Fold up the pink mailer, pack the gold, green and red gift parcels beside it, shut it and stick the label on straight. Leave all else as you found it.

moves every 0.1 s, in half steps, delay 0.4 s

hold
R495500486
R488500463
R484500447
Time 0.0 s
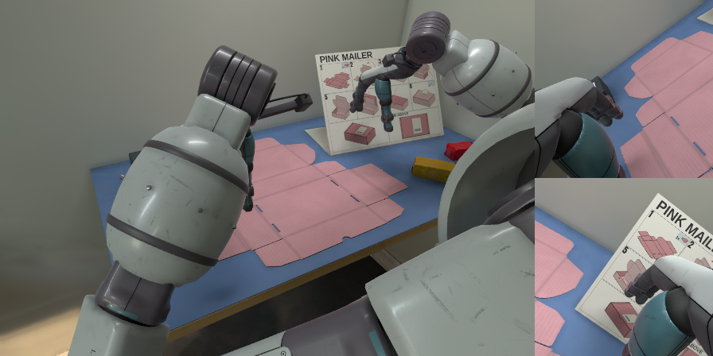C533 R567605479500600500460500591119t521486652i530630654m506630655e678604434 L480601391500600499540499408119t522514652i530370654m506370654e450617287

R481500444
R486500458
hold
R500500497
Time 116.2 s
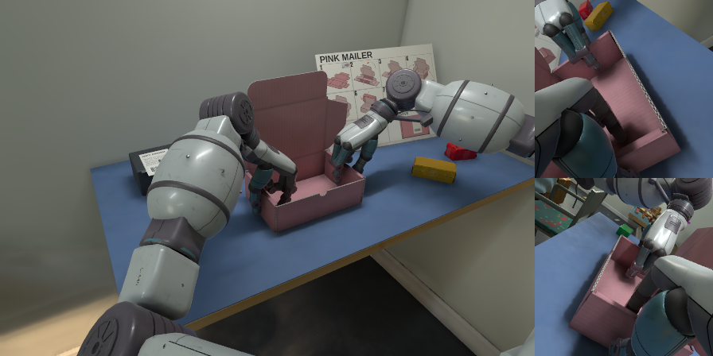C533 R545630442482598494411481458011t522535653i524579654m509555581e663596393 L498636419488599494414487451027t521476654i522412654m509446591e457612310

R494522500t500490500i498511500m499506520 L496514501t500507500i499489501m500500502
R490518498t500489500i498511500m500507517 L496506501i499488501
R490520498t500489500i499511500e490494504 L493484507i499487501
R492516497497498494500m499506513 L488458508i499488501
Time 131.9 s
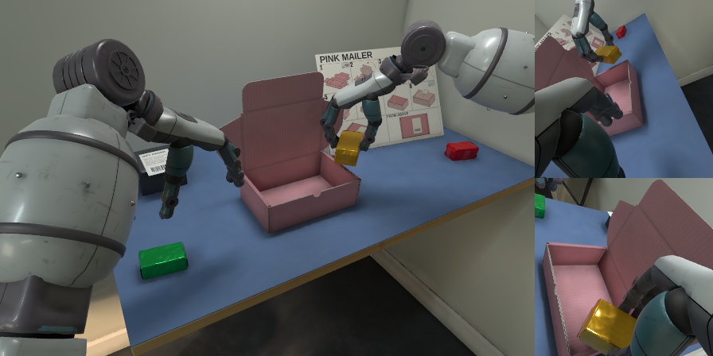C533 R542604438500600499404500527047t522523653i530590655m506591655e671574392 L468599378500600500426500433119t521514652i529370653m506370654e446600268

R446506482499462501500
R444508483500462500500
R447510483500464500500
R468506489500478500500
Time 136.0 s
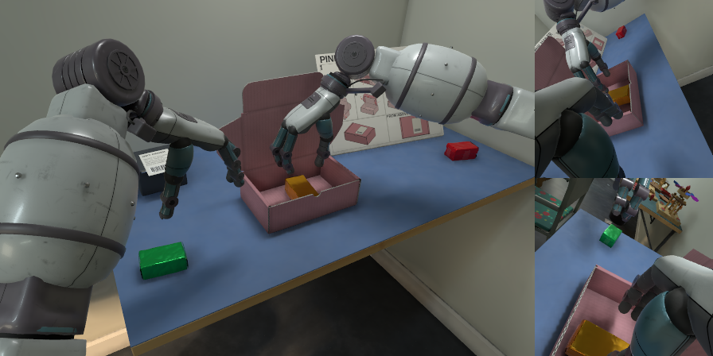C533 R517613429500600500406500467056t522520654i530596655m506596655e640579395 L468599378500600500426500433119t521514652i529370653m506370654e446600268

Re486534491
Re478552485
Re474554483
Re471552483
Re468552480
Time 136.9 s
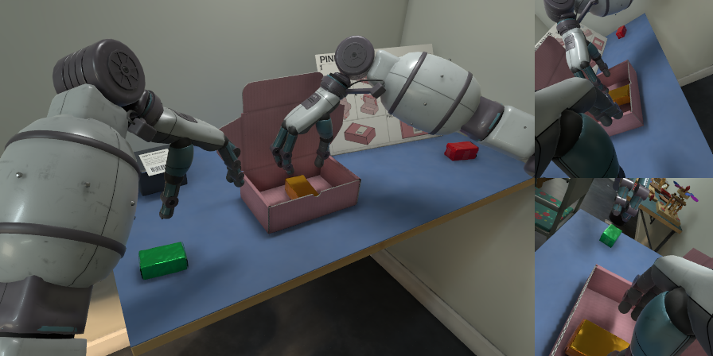C533 R517613430500600499406499467056t522520654i530596655m506596655e634591391 L468599378500600500426500433119t521514652i529370653m506370654e446600268

R499502499
hold
hold
R539478510501516499500t500499500i500501500m500501500 L492462524500510500500t500498501i500506502m500502500
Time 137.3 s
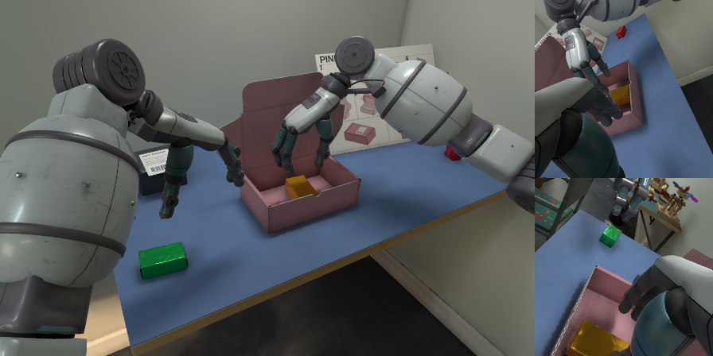C533 R517613430499600499406499467056t522520654i530596655m506596655e625603385 L468599378500600500426500433119t521514652i529370653m506370654e446601268

R577460519500532500500t500496500i500505500m500504500 L481434550500520500500t500495501i500510501m500505500
R599456529501538501500t500492500i500508500m500508500 L475458571501524501500t500492501i500512501m500508500
R600468530500538500500t500492500i500508500m500508500 L475510574500524503500t500489501i500511500m500510500
R596474537500538500500 L481524550t500488501i500510500m500511500
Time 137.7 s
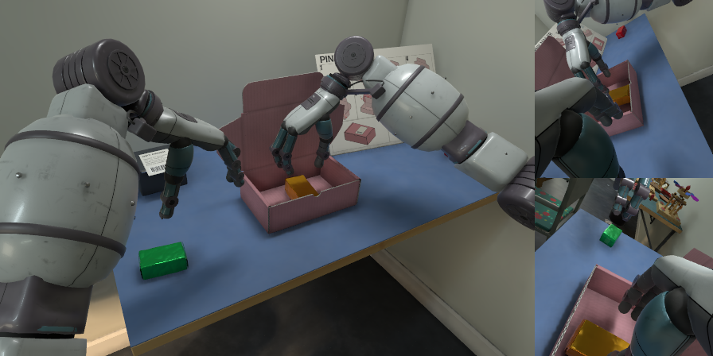C533 R517613429500600499405500468056t522520654i530596655m506596655e627604385 L468598378500600500425500434119t521514652i529370653m506370654e447599271

R593480540499538499500 L489510518i500510500m500511500
R596484540499538499500 L497502500501500501500i501510500m500511500
R597486542500538500500 L500498497t500498498i501510500m500511500
R595494546500538500500 Lt500495499i500505500m500511500
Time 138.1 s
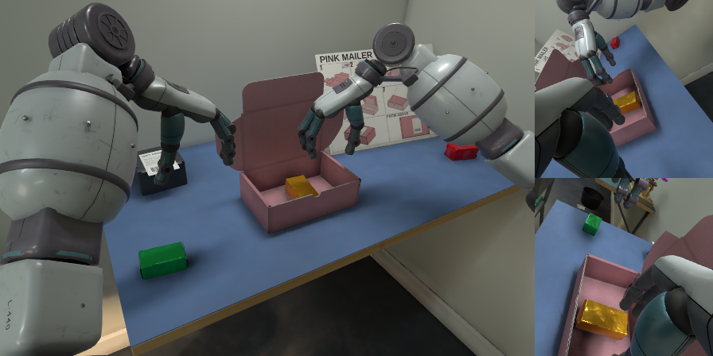C533 R536605435500600501400500492070t522513654i530603655m506603655e641605385 L464592391501600500416501446106t521507653i529384655m506378654e450591284

R594500550500538500500e562504485 Lt500492500i500504500m500505500
R594504550500538500500 Lt500490500m500505500
R593504548501538499500 Lt500499500i500501500m500501500
R593504548501538499500 Lt500494500i500506500m500504500
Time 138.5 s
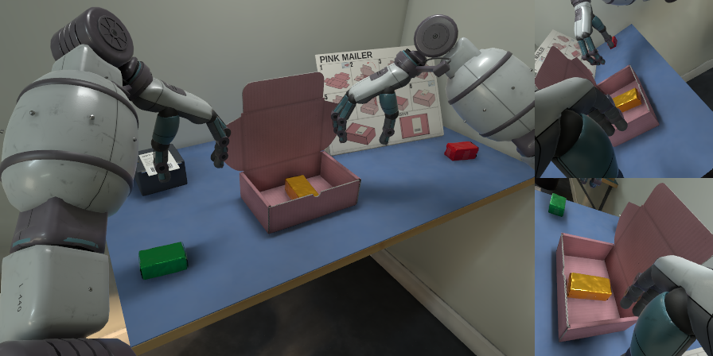C533 R556602444500600500402500520074t521511654i530605655m506605655e657606383 L462593393500600500415500447083t521497654i530397655m506392654e451590286

R594508550500538500500 Lt500499500i500501500m500501500
R594512550500538500500 Lt500495500
R594514550500538497500 Lt500496500i500501500m500501500
R593514548500538497500 Lt501487499i500507499m500504499
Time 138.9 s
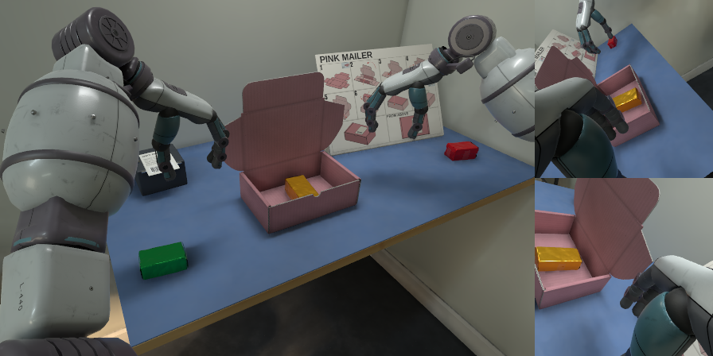C533 R576602455499600500412500547074t521511654i530605655m506605655e671607380 L462593393500600500415500447068t521488653i530400655m506399654e451590286

R594516547501538499500 Lt500498500i500499500m500499500
R593518546501538499500 Li500496500m500499500
R594518544501538499500
R594520541501538499500
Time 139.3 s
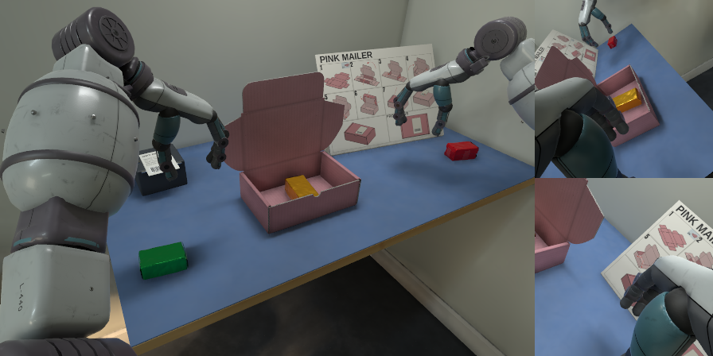C533 R596604465499600499429500570074t521511654i530605655m506605655e682606376 L462593393500600500415500447063t521485653i530402655m506401655e451590286

R596520540501538499500 Lt500501500
R597520536501538499500
R592518530501536499500
R557512518501522499500
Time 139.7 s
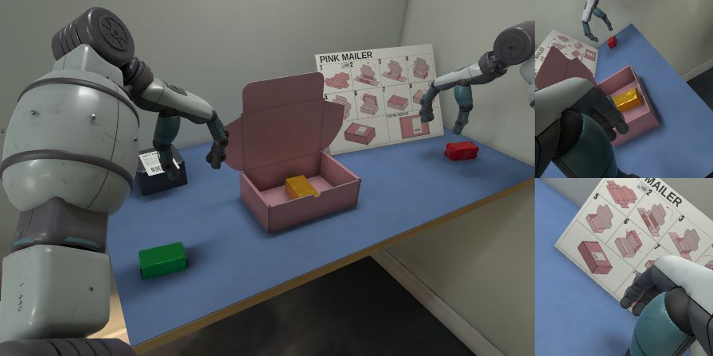C533 R619608477499600500455500589074t521511654i530605655m506605655e692605372 L462593393500600500415500447061t521482653i530401655m506401654e451590286

R520504507
R500502500
R496502498499500499500
hold
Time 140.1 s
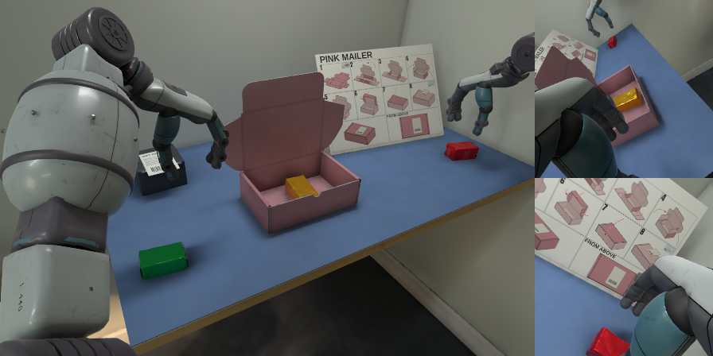C533 R637612483499600500478500597074t521511654i530605655m506605655e697605369 L462593393500600500415500447061t521483653i530401655m506401654e451590286

hold
hold
hold
hold
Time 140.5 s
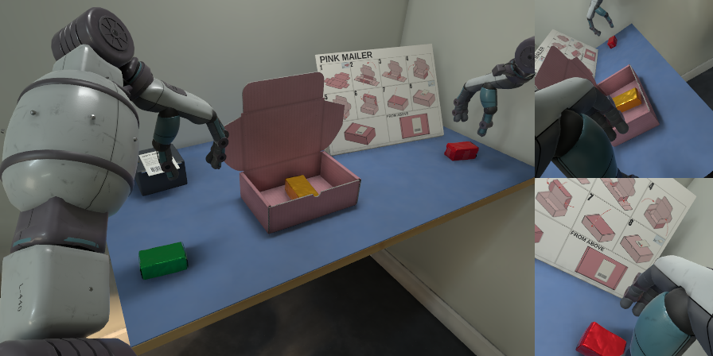C533 R639613484500600500481500598074t521511654i530605655m506605655e698605369 L462593393500600500415500447061t521483653i530401655m506401654e451590286

L500500503
hold
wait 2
R502524509500504500500t500505500i500498500m500496500
R505550517500506500500t500506500i500496500m500495500
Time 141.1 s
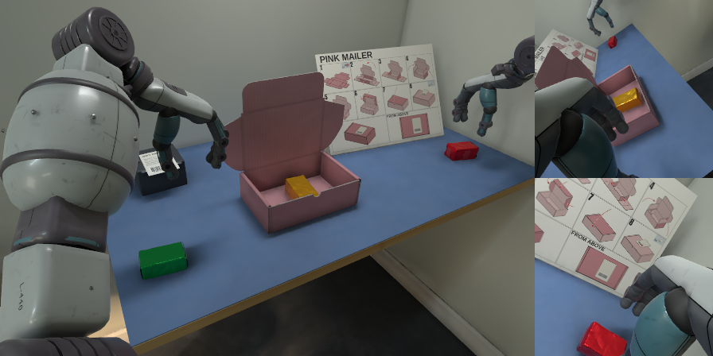C533 R639613484500600500481500598074t521511654i530605655m506605655e698605369 L462593393500600500415500447061t521483653i530401655m506401654e451590287

R502576514t500506500m500494500
R501582507t500504500i500496500m500494500
R500570500t500503500i500496500m500494500
R501544499t500503500i500495500m500494500
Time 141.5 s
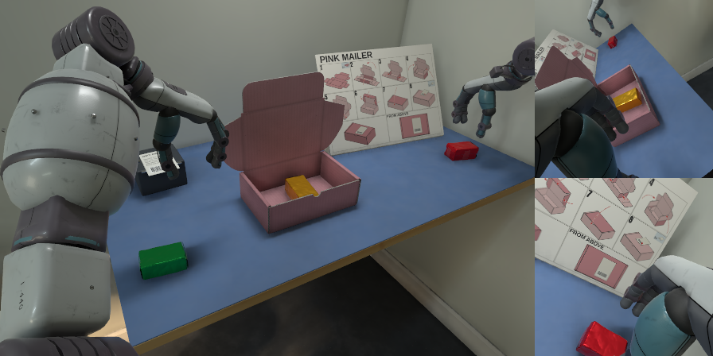C533 R639616485500600499483500598070t522513654i530604655m506603655e698605369 L462593393500600500415500447061t521483653i530401655m506401654e451590287

R501520499t500503500i500495500m500494500
Rt500504500i500494500m500494500
Rt500504500i500494500m500494500
Rt500504500i500494500m500494500
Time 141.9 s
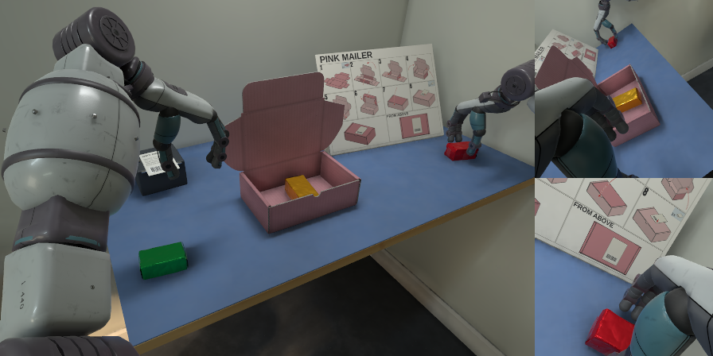C533 R640632487500600499483501599058t522519654i530598655m506595655e697611365 L462593393500600500415500447061t521483653i530401655m506401654e451590287

R500500500t500504500i500494500m500494500
Rt500505500i500493500m500493500
Rt499500499i500493499m500499499
Ri500497500
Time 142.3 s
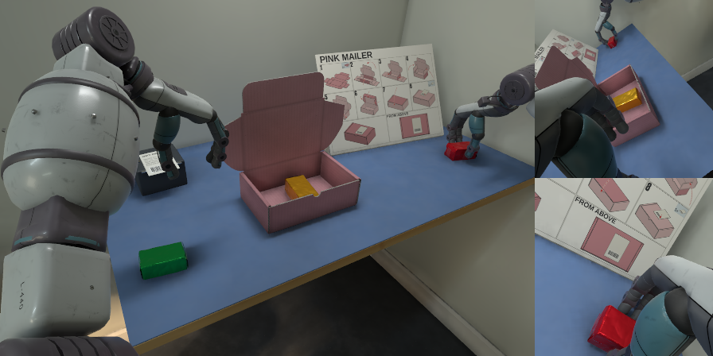C533 R640632487500600500483500599047t522523654i530592655m506588655e697612365 L462593393500600500415500447061t521483653i530401655m506401654e451590287

Rt500508499i500497499m500496498
Rt501515498i500495499m500494499
Rt502519497i500492497m500493498
Rt501517497i500491498
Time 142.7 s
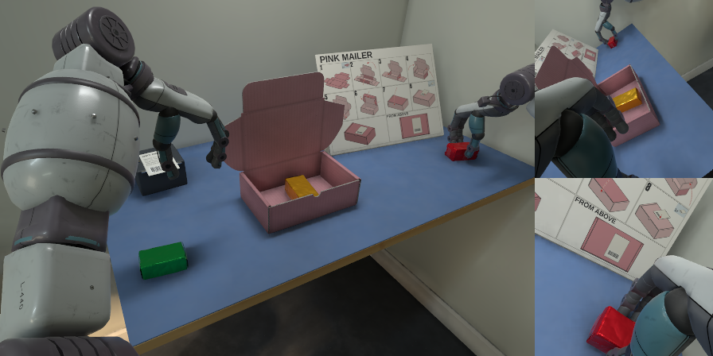C533 R640632487500600500483500599043t522522654i530585655m506585655e697612365 L462593393500600500415500447061t521483653i530401655m506401654e451590287

hold
R500494500
R500464500
R496432498
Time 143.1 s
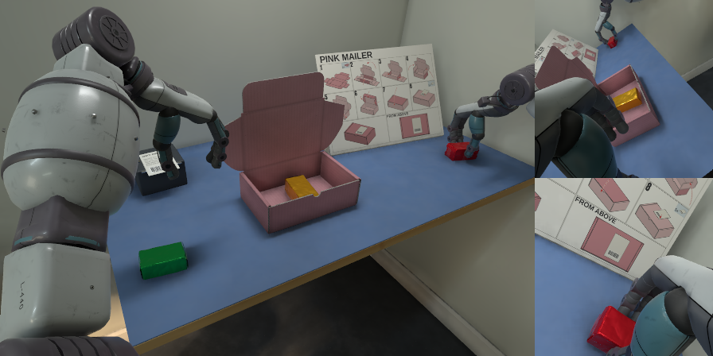C533 R640633487500600500483500599040t522525653i530585654m505585655e697612365 L462593393500600500415500447061t521483653i530401655m506401654e451590287

R469424487
R442442472500498500500
R421458464500496500500
R414464459500494500500
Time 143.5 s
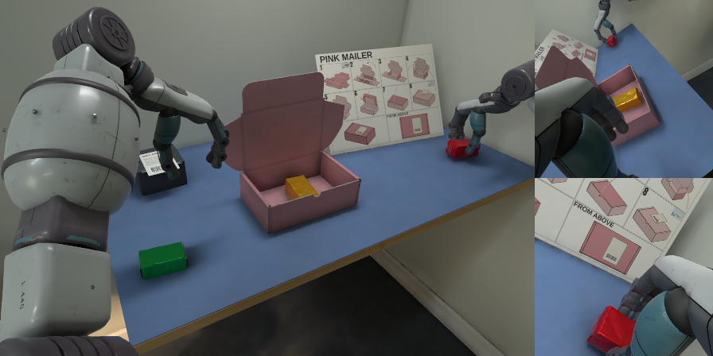C533 R640628487500600500484500599040t522525653i530585655m505585655e697611366 L462593393500600500415500447061t521483653i530401655m506401654e451590287

R409468456
R409472453500496500500
R409474453499496499500
R409476453497494500500e458502519
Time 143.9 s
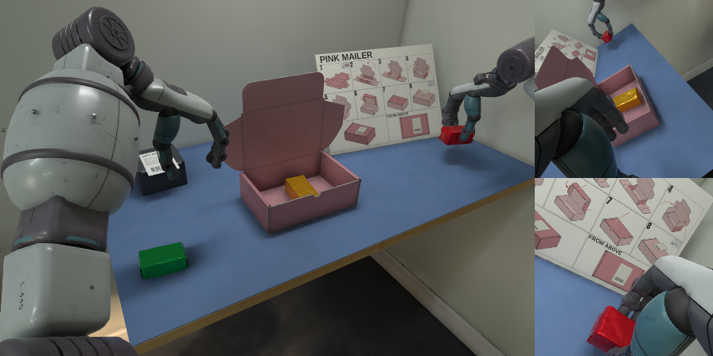C533 R624615479500600500481500598040t522525653i530585655m505585655e692609370 L462593393500600500415500447061t521483653i530401655m506401654e451590287

R409478453499494501500e457502518
R409480453
R407482452500496500500
R407486452500494500500
